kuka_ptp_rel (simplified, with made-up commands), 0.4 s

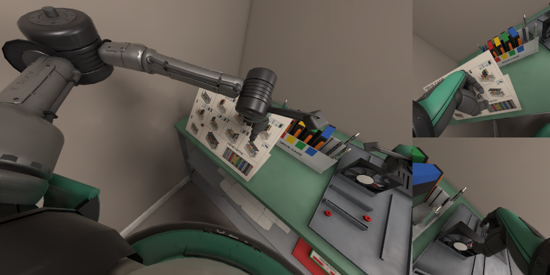R joints -9 72 -2 113 19 -64 61, 468 -489 146, 14 -27 -95, 86 -44 25, 25, tips 15 20 125, 15 75 126, 6 43 74, -10 40 66, -22 39 60. L joints 102 27 -99 121 59 -75 85, 400 -40 240, 0 -1 -100, -97 26 0, 9, tips 15 -30 124, 15 -63 125, 7 -44 75, -10 -41 66, -22 -39 59. Torso joints 363. Base. Head 17 49. Camera 86 22 566, 61 19 -77, 28 -96 -1

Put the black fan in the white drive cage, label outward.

R: PTP_REL {A1 0.71, A2 -2.66, A3 -2.69, A4 -1.95, A5 -3.41, A6 1.76, A7 0.45}
R: GRIP(22.3)
R: SET_thumb({thumb_x 0.0, thumb_y -2.6, thumb_z 0.5})
R: SET_index({index_x 0.0, index_y 2.3, index_z 0.5})
R: SET_middle({middle_x 0.0, middle_y 0.5, middle_z 0.9})
R: SET_ring({ring_x -1.0, ring_y 0.7, ring_z 0.1})
L: GRIP(8.7)
